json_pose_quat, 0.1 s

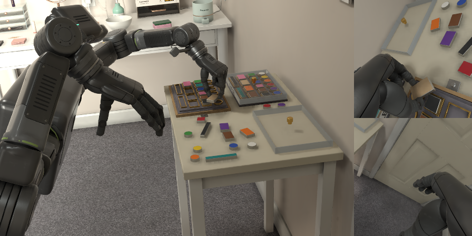R 368 -328 263, 0 0 -100, 100 0 0, 96, tips 15 -12 123, 21 106 124, 4 106 125, -13 107 122, -28 104 102. L 589 283 54, 2 -2 -100, -82 58 -2, 14, tips 15 -26 124, 15 -65 125, 7 -45 63, -10 -42 56, -22 -41 51. Base. Camera 478 -1168 684, -1 90 -44, 100 -2 -8
{"right": {"position": [0.368, -0.328, 0.263], "rotation": [0.001, -0.707, -0.707, 0.000], "gripper": 0.096, "thumb": [0.015, -0.012, 0.123], "index": [0.021, 0.106, 0.124], "middle": [0.004, 0.106, 0.125], "ring": [-0.013, 0.107, 0.122], "little": [-0.028, 0.104, 0.102]}, "left": {"position": [0.589, 0.283, 0.054], "rotation": [0.003, -0.459, 0.889, -0.011], "gripper": 0.014, "thumb": [0.015, -0.026, 0.124], "index": [0.015, -0.065, 0.125], "middle": [0.007, -0.045, 0.063], "ring": [-0.010, -0.042, 0.056], "little": [-0.022, -0.041, 0.051]}, "base": [0.000, 0.000, 0.000]}

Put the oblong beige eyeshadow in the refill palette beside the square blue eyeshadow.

{"left": {"position": [0.568, 0.316, 0.056], "rotation": [0.005, -0.535, 0.845, -0.009], "gripper": 0.000, "thumb": [0.016, -0.034, 0.123], "index": [0.016, -0.057, 0.123], "middle": [0.007, -0.045, 0.062], "ring": [-0.010, -0.043, 0.056], "little": [-0.022, -0.042, 0.051]}}
